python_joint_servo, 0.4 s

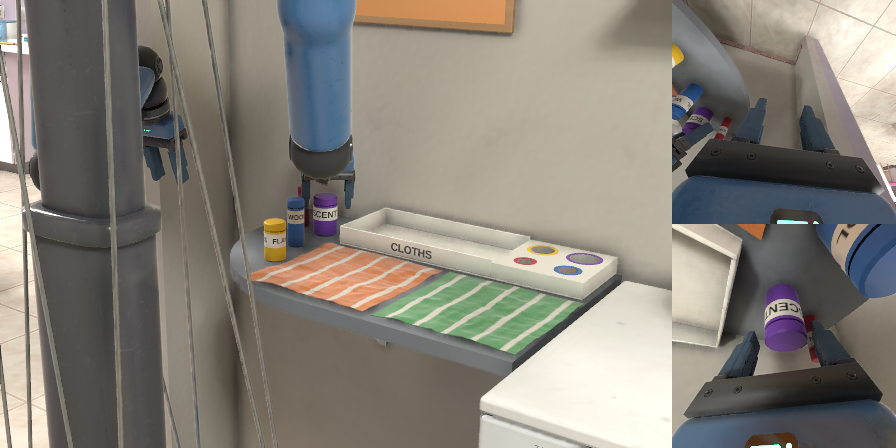R joints -28 21 75 3 -71 -7, 591 67 66, 36 25 -90, -56 83 0, 74. L joints 18 -15 133 5 -101 -16, 376 289 135, 31 0 -95, 0 100 0, 48. Torso joints 775. Base. Camera -963 -854 569, 83 48 -29, 50 -86 1
right.servo_j([-0.486, 0.375, 1.315, 0.053, -1.242, -0.120])
right.gripper.move(0.074)
left.servo_j([0.309, -0.262, 2.329, 0.090, -1.766, -0.276])
left.gripper.move(0.048)
torso.move(0.775)
base.move(0.000, 0.000, 0.000)

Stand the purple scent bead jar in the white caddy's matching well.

right.servo_j([-0.487, 0.346, 1.361, 0.052, -1.259, -0.117])
left.servo_j([0.309, -0.261, 2.327, 0.090, -1.766, -0.277])
